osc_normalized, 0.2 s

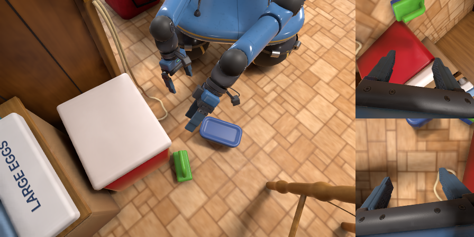R 399 -206 167, 24 31 -92, 82 -57 2, 94. L 590 -163 232, 55 -46 -70, 78 0 62, 75. Camera 849 -199 857, -39 -1 -92, -7 100 2

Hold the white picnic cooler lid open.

[0.000, 0.000, 0.000, 0.000, 0.000, 0.000, -1.00, 0.011, -0.109, 0.096, 0.051, -0.139, -0.185, -0.60]
